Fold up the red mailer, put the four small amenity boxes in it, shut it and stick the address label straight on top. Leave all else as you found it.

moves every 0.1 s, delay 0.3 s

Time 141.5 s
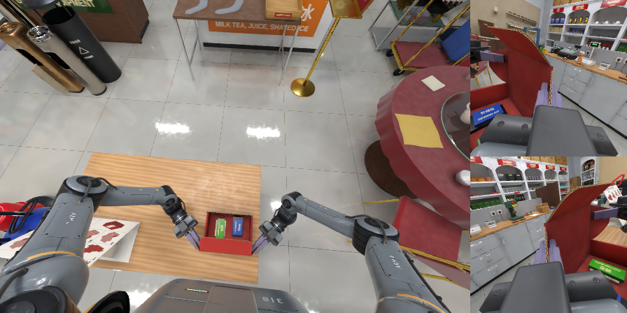C569 R520696219424500435435500576007e603630237 L463696223566500425425500434007e391616265 E506569

R500500499500518500540 L500500499500483500540
R499500499500511500540 L500500499500490500540
R499500500500503500540 L501500499500497500540
R500500502500500500540 L500500502500500500540
R501500501500500500540 L500500501500500500540
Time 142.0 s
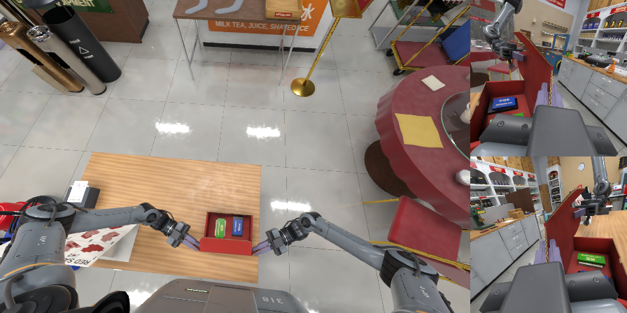C569 R520696218407500464464500593007e616628215 L463696222588500453453500412007e375616246 E506569

R500500499499500500540 L500500499500500500540
R500500499500500500538 L499500499500500500540
R500500500500500500500 L499500500500500500540
L500500500500500500540
L500500500500500500540
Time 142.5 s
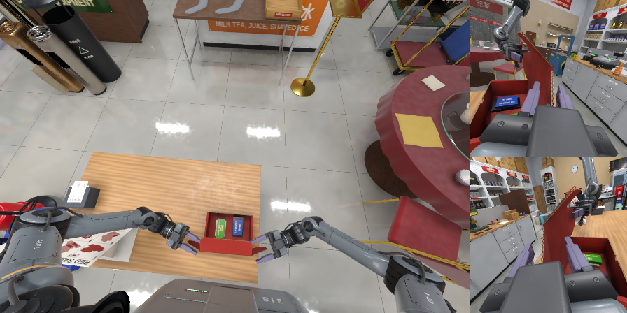C569 R520696218406500467467500594071e617628213 L463696222589500455455500411042e375616244 E506569

L500500500500500500535
hold
hold
hold
R499500500500501500500 L501499500500499500500
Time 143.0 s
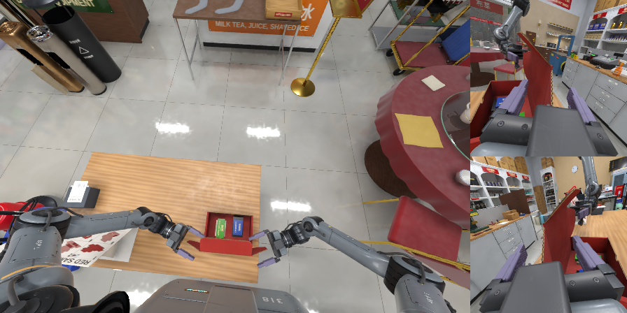C569 R520696218406500467467500594094e617628213 L463696222589500455455500411088e375616244 E506569

R497496500500508500500 L503496499500493500500
R495491499500514500500 L505492498500486500500
R495489497500517500500 L505490496499483500500
R495489500500518500500 L505489499500482500500
R495489501500518500500 L505489501500482500500
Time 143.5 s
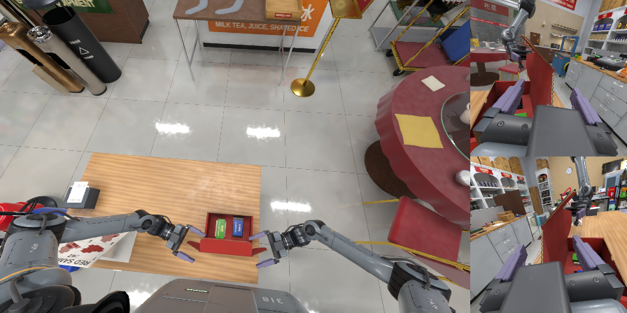C569 R519694219403500475475500597094e618628209 L464695222592500462462501408094e373615241 E506569

R495490500500517500500 L505490500500484500500
R492494501500510500500 L508494500500490500500
R488498505 L513497503500496500500
R488499512500501500500 L514499510
R490500515 L512500513e504505507
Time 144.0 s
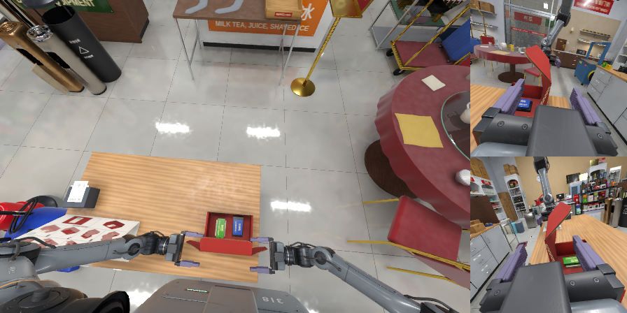C569 R516689218400500505505500600094e623622189 L467689221600500491491500400094e366611225 E506569

R488500515 L514500513e505506508
R486500515 L516500514
R483500513 L518500511
R481500511 L520500508
R481500508 L520500506
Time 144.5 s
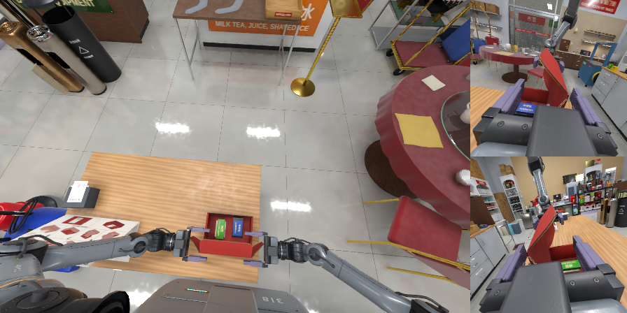C569 R510688224400500507507500600094e620625189 L474688226600500493493500400094e367614226 E506569

R482500506 L519500504
R484501504 L517501502
R487502503499499500500 L513502501499501500500
R493505508494499501500 L508505507494501501500
R498508515488500501500 L504508515488500501500
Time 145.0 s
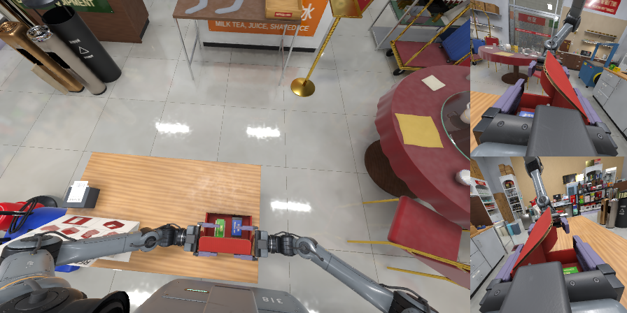C569 R501688230400500507507500600094e614631192 L484689231600500493493500400094e372619228 E506569

R498509518486501501500 L504509518486499500500
R499510517486501502500 L504510517485499500500
R498511516486501502500 L504510516485499500500
R498511516486501501500 L504511516486499500500
R498512516485501502500 L504512516486499500500
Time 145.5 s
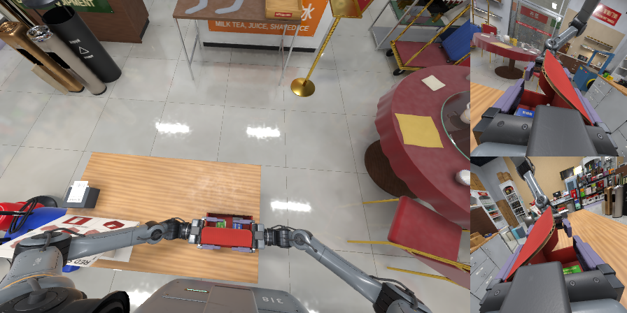C569 R498692236400500505505519598094e610635195 L487692237600500492492481402094e375622229 E506569

R498513516486501502500 L504513516486499501500
R498514515486501501500 L504514514486499501500
R498515514486501501500 L504515513486499500500
R498515512486501501500 L504516512486499501500
R499515511487501501500 L503515510488499501500
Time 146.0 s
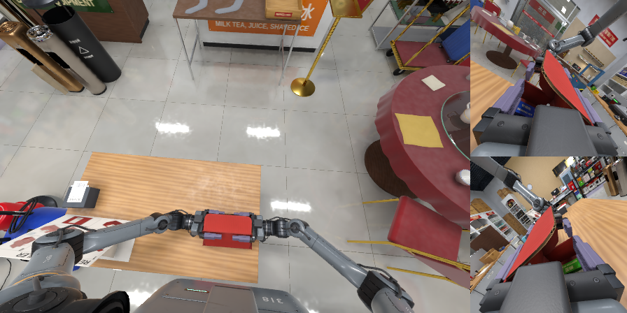C569 R499699245400500505505546589094e604639201 L488699246600500492493454412094e380627231 E506569

R502509506492501501500 L499509507493499500500
R505503502 L495504503
R505501500 L495502500
hold
R501501500
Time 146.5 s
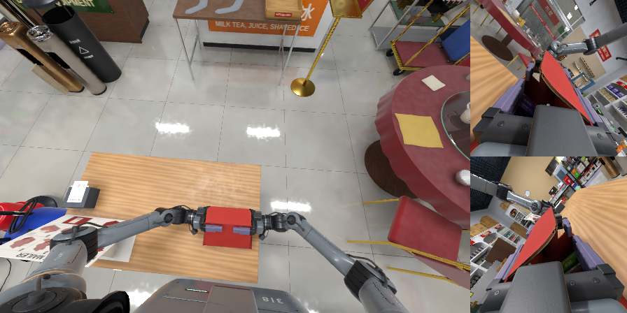C569 R500705250400499506504564577094e598642207 L488705251600499492494436423094e386632232 E506569

L500499501500500500500
hold
R504500500
R523499499
R543498497
R552497497
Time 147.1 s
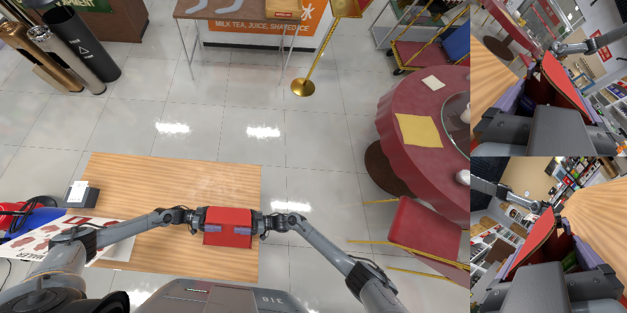C569 R501706250400499506505564577094e598642207 L487705251600499493494436423094e386632232 E506569

R548496497501499499481
R533493496504498494500
R516489495508498488500
R505488495509497486500
R500488496509497485500
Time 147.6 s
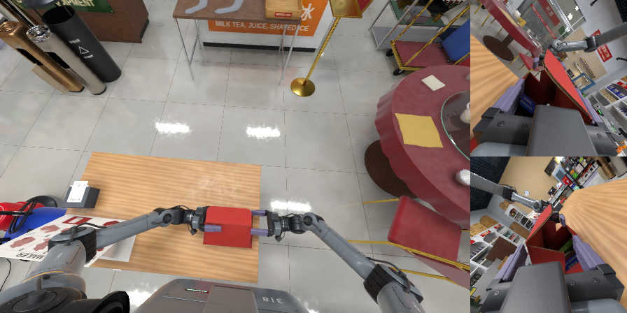C569 R522704248400501506505563577094e609635206 L487705251600499493494436423094e385631232 E506569

R497488498509497485500
R497487497509497486500
R497488497509498486500
R497488497509498485500
R496488497509497486500
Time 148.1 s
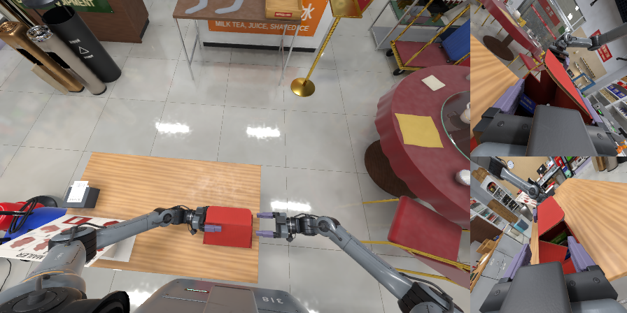C569 R525698246404526503515547587075e622624198 L487705251600499493494436423094e386631232 E506569

R496489498509497486500
R494491499509497485500
R491492499509497485500
R488494500509497486500
R485496501509498486500
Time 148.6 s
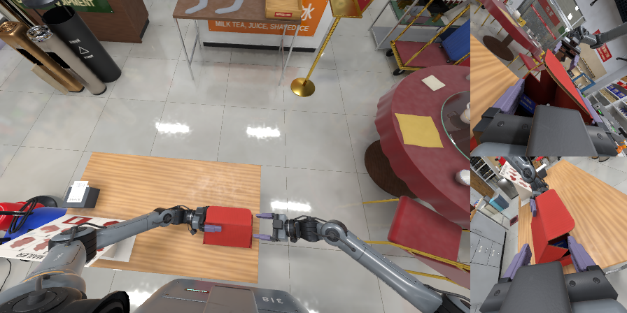C569 R523691245414551505521526594075e628616195 L487705251600499493494436423094e386631232 E506569

R481498502509498485500
R477500502509497485500
R476501504509497485500
R475502503509497485500
R475502504509498485500
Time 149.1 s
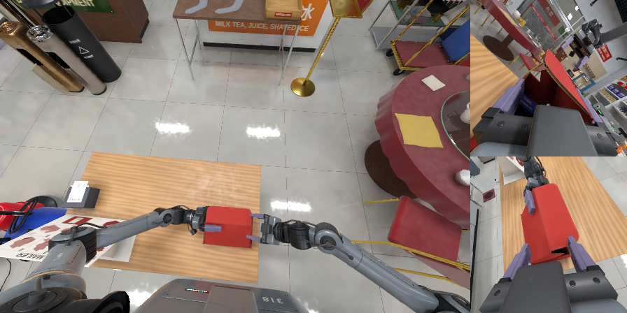C569 R516688245432572512520503598075e625620196 L487705251600499493494436423094e386631232 E506569

R475501504509498486500
R476501504509497486500e471520511
R478501503509498486500
R487500502505499491500
hold
